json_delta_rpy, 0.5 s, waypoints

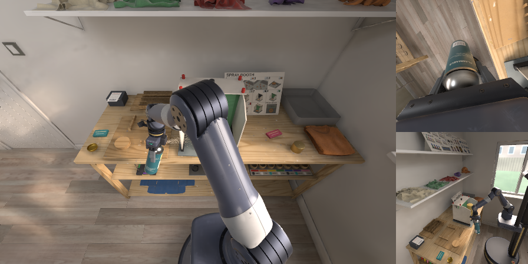R 417 354 170, -27 15 -95, 94 -16 -29, 65. Base. Head 0 49. Camera 20 155 786, 66 0 -75, 0 -100 0

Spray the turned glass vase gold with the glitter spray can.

{"arm": {"position": {"x": 0.9, "y": -1.2, "z": -62.6}, "rotation": {"roll": 0.3, "pitch": 0.1, "yaw": 0.0}, "grip": 0.50}, "base": {"forward": -0.1, "left": -0.1, "turn_left": 0.0}}
